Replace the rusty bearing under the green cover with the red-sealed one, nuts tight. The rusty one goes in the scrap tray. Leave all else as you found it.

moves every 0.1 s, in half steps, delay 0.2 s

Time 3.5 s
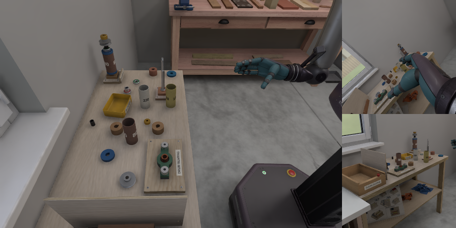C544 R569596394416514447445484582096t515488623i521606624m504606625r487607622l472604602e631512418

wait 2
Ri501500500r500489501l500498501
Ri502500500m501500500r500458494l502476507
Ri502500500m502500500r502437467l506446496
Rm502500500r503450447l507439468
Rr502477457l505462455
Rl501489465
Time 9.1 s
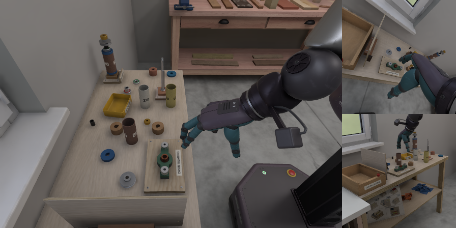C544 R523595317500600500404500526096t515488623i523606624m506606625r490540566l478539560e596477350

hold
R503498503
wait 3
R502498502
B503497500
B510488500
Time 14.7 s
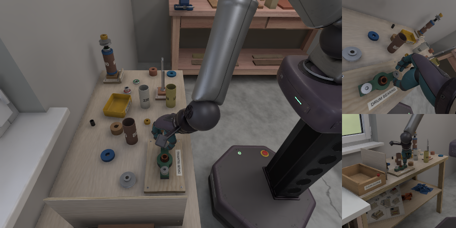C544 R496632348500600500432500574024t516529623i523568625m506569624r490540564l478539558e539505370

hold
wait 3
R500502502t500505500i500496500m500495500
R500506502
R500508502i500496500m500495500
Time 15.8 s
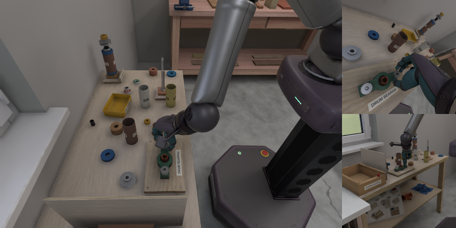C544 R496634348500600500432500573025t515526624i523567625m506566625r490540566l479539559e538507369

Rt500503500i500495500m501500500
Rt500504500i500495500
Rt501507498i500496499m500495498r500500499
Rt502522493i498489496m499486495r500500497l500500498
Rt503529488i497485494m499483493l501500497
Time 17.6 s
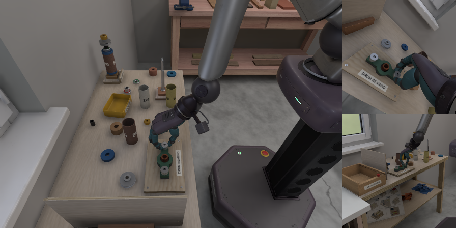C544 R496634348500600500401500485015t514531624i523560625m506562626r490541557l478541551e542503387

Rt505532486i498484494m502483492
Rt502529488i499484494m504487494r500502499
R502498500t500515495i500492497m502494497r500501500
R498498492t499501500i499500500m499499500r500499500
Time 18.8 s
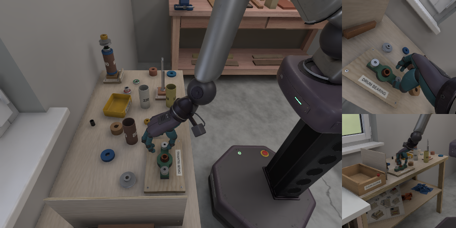C544 R492633346500600500401500487039t519518624i523572625m504572625r490540561l478540555e541502384

R492498520500506502500m501500500r500500502l500500502
R490498519500506502500t494508499r500500502
R487498515500508502500t494510499
R486498513500508502500t495513499
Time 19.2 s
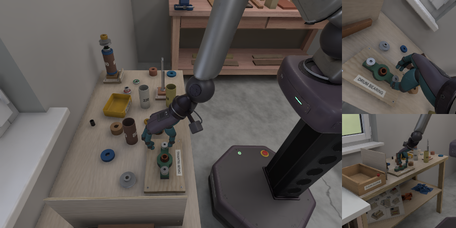C544 R491633348500600500401500490044t517513625i523572625m506572625r490540565l478539559e542502385

R483498508500508502500t498514499
R484498503t502514499
R487498499500506500500t505511499
R489498496500506500500t506507499
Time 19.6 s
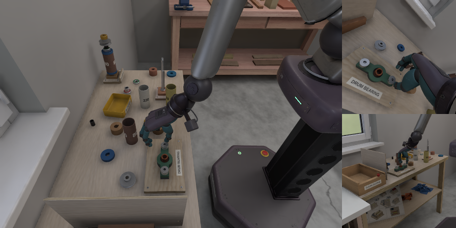C544 R489633350500600500400500494035t509522624i523572625m506572625r490540566l478539559e541502384

R490498492500508500500t507503499
R492498490t507500500
R496498489498506500500t507498500
R499498488498506500500t507496501
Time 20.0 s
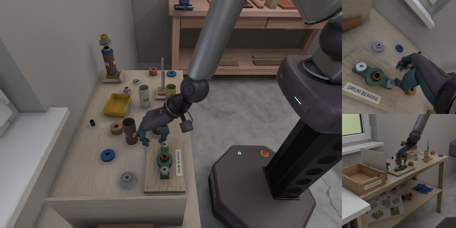C544 R487633350500600500400500497028t512529623i523572625m506572625r490540566l478539559e541502381

R503498487498508500500t506493501
R505498487500508500500t504491502
R510498488t503490502
R512500489500506500500t502489502
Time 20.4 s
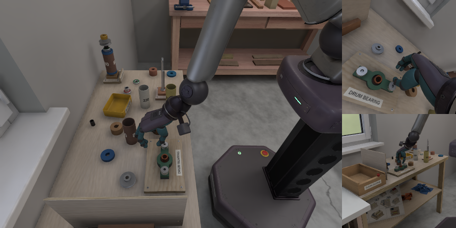C544 R486633348499600500400499501028t517529623i523572625m506572625r490540566l478539559e541502379

R514500491500506500500t500488502
R517500492500506500500t499487502
R520500496500506500500t497485502
R519500502500506500500t494486501
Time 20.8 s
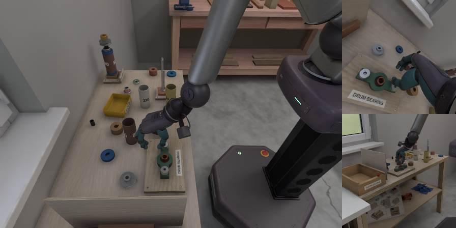C544 R487633346499600500400499504031t521526624i523572625m506572625r490540566l478539559e541502377

R518500506500506500500t492489500
R516500509500506500500t492493500
R513500512500506500500t492498500
R511500514500508500500t493502500
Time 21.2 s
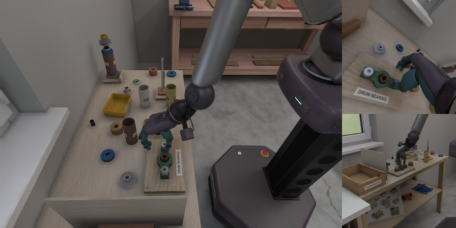C544 R490633346499600500400499508045t518512625i523572625m506572625r490540566l478539559e541501376

R510498516t494505499
R506498517500506500500t496507499
R502498518500506500500t497508499
R499498516500506500500t498509499
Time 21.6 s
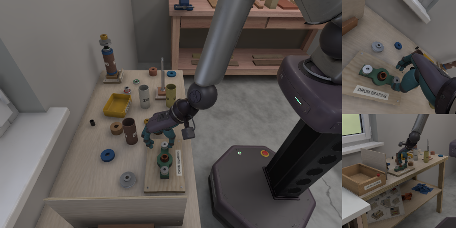C544 R491633348500600500401500512045t513513625i523572625m506572625r490540566l478539559e542501377

R495496517500506500500t499511499
R493496516500506500500t500512499
R490496512500506502500t502512499
R488496509500508502500t503512499
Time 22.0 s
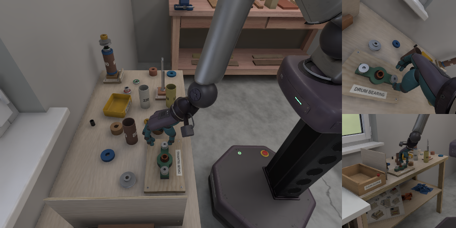C544 R491633350500600500401500515042t510516624i523572625m506572625r490540566l478539559e542501377

R485496507t505512499
R484496503500508500500t507511499
R485496499500506500500t509509499
R489498496500506500500
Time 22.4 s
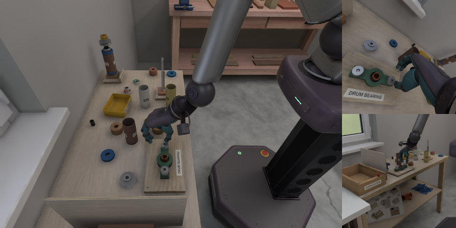C544 R489633352500600500402500519032t511525624i523572625m506572625r490540566l478539559e542501377

R490498492498506500500t507501500e495506495
R493498487498506500500t508499500e494506493
R495498487500508500500t507496501e496504491
R499498486t505494501e497504486
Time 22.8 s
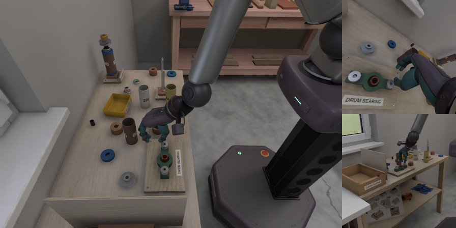C544 R487633352500600500402500522027t515530623i523572625m506572625r490540566l478539559e541501375

R501498485500506500500t503492502
R503500487500506500500t501491502
R508500488498506500500t500490502
R512500487500506500500t499489502
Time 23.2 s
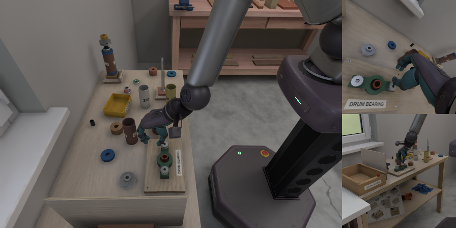C544 R486632350499600500403499526029t519528623i523572625m506572625r490540566l478539559e541502374

R516500488500506500500t498487502
R519500492500506500500t497486502
R520500496500506498500t495485501
R519502502500506498500t493487500
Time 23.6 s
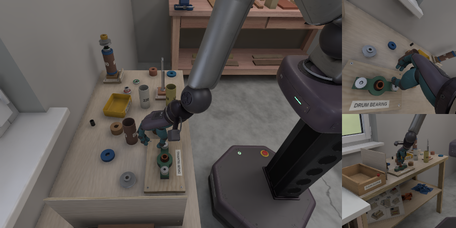C544 R487632348499600500404499529032t522525624i523572625m506572625r490540566l478539559e541501372

R518502506500506500500t491489500
R516500509500506500500t491494500
R515500511500506500500t491498500
R511498512500506500500t493503499
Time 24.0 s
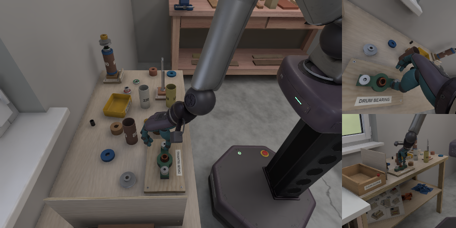C544 R490632348500600500405500532046t517511625i523572625m506572625r490540566l478539559e541501371

R509498514500506500500t495506499
R507498515500506500500t498507499
R512498520500508500500t499508500
R522498528t500509500
